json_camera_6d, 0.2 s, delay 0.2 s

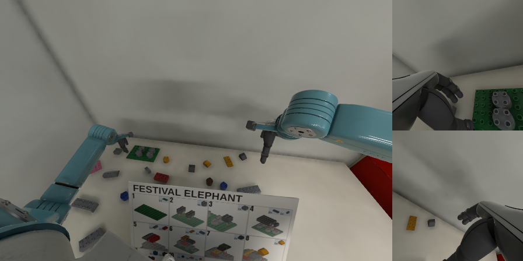R 229 54 441, 0 76 65, 40 -60 70, 96, tips 15 -12 123, 21 106 124, 4 106 125. L -381 91 709, 9 72 68, 50 56 -66, 44, tips 15 -17 124, 24 -76 125, 7 -77 125. Base. Camera 586, 0 -76 -65
{"right": {"position": [0.229, 0.054, 0.441], "rotation": [-0.918, -0.258, 0.301, 0.397, -0.596, 0.698], "gripper": 0.096, "thumb": [0.015, -0.012, 0.123], "index": [0.021, 0.106, 0.124], "middle": [0.004, 0.106, 0.125]}, "left": {"position": [-0.381, 0.091, 0.709], "rotation": [0.859, -0.403, 0.315, 0.503, 0.560, -0.658], "gripper": 0.044, "thumb": [0.015, -0.017, 0.124], "index": [0.024, -0.076, 0.125], "middle": [0.007, -0.077, 0.125]}, "base": [0.000, 0.000, 0.000]}

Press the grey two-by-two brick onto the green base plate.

{"right": {"position": [0.229, 0.054, 0.441], "rotation": [-0.918, -0.258, 0.302, 0.397, -0.596, 0.698], "gripper": 0.096, "thumb": [0.015, -0.012, 0.123], "index": [0.021, 0.106, 0.124], "middle": [0.004, 0.106, 0.125]}, "left": {"position": [-0.428, 0.085, 0.715], "rotation": [0.998, -0.060, 0.007, 0.044, 0.651, -0.758], "gripper": 0.045, "thumb": [0.015, -0.017, 0.125], "index": [0.024, -0.077, 0.125], "middle": [0.007, -0.076, 0.125]}, "base": [0.000, 0.000, 0.000]}
